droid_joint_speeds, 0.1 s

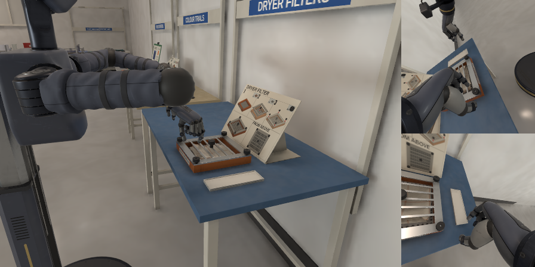R joints 94 26 -100 116 60 -103 125, 491 -93 1022, 1 0 -100, 80 -59 0, 26, tips 15 18 124, 15 76 126, 6 43 74, -10 40 66, -21 39 60. L joints 99 63 -107 106 119 -53 -50, 481 215 1022, 1 0 -100, -17 99 0, 26, tips 15 -18 124, 15 -75 125, 6 -44 74, -10 -40 66, -22 -39 59. Torso joints 747. Base. Camera 236 -964 1388, 29 89 -36, 95 -31 0

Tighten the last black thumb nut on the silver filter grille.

[0.31, 0.36, -0.07, 0.43, 0.16, 0.06, -0.12, 0.73, 0.000, 0.000, 0.000, 0.000, 0.000, 0.000, 0.000, 0.000, 0.000, 0.000, 0.000, 0.000, 0.000, 0.000, 0.000, 0.38, 0.52, -0.12, 0.50, -0.53, 0.04, 1.09, 0.73, 0.000, 0.000, 0.000, 0.000, 0.000, 0.000, 0.000, 0.000, 0.000, 0.000, 0.000, 0.000, 0.000, 0.000, 0.000, 0.002, 0.000, 0.000, 0.00]
